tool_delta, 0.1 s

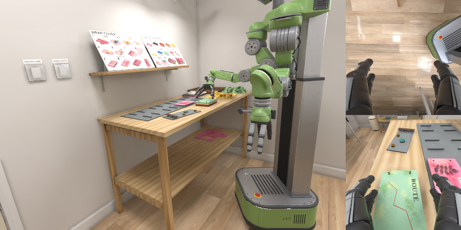R 237 251 1503, -45 64 -62, -81 0 59, 124, tips 18 -70 147, 18 70 147, -18 70 147, -18 -70 147. L 324 318 689, 0 100 0, 63 0 78, 126, tips 18 74 147, 18 -74 147, -18 -74 147, -18 74 147. Base. Camera 324, -2 25 97, 100 7 0

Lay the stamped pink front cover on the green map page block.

R509521506500484501499t500500500i500500500m500500500 L500500500 B500500500
